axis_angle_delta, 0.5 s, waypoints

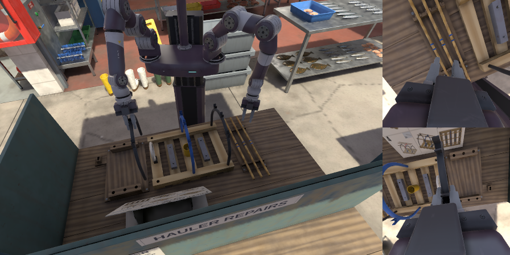R 530 -178 350, 33 11 -94, 34 -94 1, 19. L 282 398 182, 33 -8 -94, -26 -97 0, 32. Base. Camera 1114 207 1033, -65 -11 -75, -11 99 -5

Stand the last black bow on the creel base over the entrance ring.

right position: -1.9 5.1 -3.6; rotation: 0.65 0.55 0.52 0.5; gripper: 0.0
left position: 0.0 0.0 0.0
base: 0.0 0.0 0.0
